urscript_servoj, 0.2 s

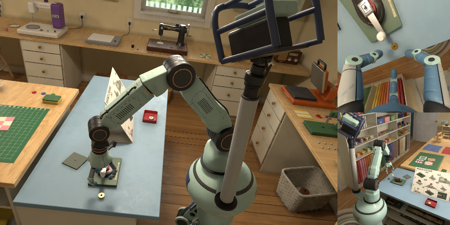R joints -30 31 99 -4 46 -105, 436 258 124, -1 -1 -100, -75 66 0, 57, tips 0 -36 147, 32 18 146, -31 18 147. Torso joints 309. Base. Camera 76 924 958, 15 -82 -55, -96 -25 12
servoj([-0.5311, 0.5368, 1.7327, -0.0704, 0.8041, -1.8380])
rq_move(153)
set_thumb([0.000, -0.036, 0.147])
set_index([0.032, 0.018, 0.146])
set_middle([-0.031, 0.018, 0.147])
set_torso([0.309])
set_base([0.000, 0.000, 0.0000])

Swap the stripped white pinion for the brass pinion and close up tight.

servoj([-0.5400, 0.6199, 1.7552, -0.0735, 0.6916, -1.8827])
set_index([0.032, 0.019, 0.146])
set_middle([-0.032, 0.018, 0.146])
set_base([0.000, 0.000, 0.0001])
